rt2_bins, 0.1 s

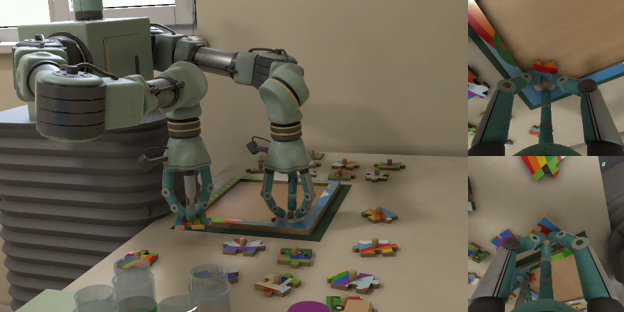R 336 -210 58, 0 0 -100, -49 87 0, 7, tips 0 -10 146, 11 6 146, -11 6 146. L 496 -82 33, 0 9 -100, -11 99 8, 22, tips 0 18 146, 16 -10 146, -17 -10 146. Base. Camera 805 -1209 439, -34 91 -24, 94 34 -5

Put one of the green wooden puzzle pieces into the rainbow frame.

0 135 138 128 128 128 158 255 128 128 128 128 128 128 128 128 128 129 139 132 127 128 128 215 128 128 128 128 129 128 128 128 128 128 128 128
